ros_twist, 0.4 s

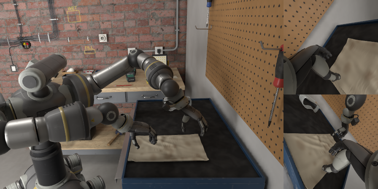R 645 208 61, 9 15 -98, 30 94 17, 43, tips 13 12 105, 18 67 105, 3 67 106, -11 68 102, -23 69 92. L 723 409 53, 1 3 -100, -92 -39 -2, 60, tips 12 -3 104, 18 -75 105, 4 -76 105, -11 -76 102, -23 -74 92. Camera 1143 -222 508, -71 61 -36, 67 74 -5

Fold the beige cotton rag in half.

right_twist: {linear: {x: 0.000, y: 0.000, z: 0.000}, angular: {x: 0.00, y: 0.00, z: 0.00}}
right_gripper: {position: 0.043}
right_thumb: {thumb_x: 0.000, thumb_y: 0.000, thumb_z: 0.000}
right_index: {index_x: 0.000, index_y: 0.000, index_z: 0.000}
right_middle: {middle_x: 0.000, middle_y: 0.000, middle_z: 0.000}
right_ring: {ring_x: 0.000, ring_y: 0.000, ring_z: 0.000}
right_little: {little_x: 0.000, little_y: 0.000, little_z: 0.000}
left_twist: {linear: {x: 0.054, y: -0.032, z: -0.003}, angular: {x: 0.00, y: -0.08, z: -0.67}}
left_gripper: {position: 0.060}
left_thumb: {thumb_x: 0.000, thumb_y: 0.000, thumb_z: 0.000}
left_index: {index_x: 0.000, index_y: 0.000, index_z: 0.000}
left_middle: {middle_x: 0.000, middle_y: 0.000, middle_z: 0.000}
left_ring: {ring_x: 0.000, ring_y: 0.000, ring_z: 0.000}
left_little: {little_x: 0.000, little_y: 0.000, little_z: 0.000}
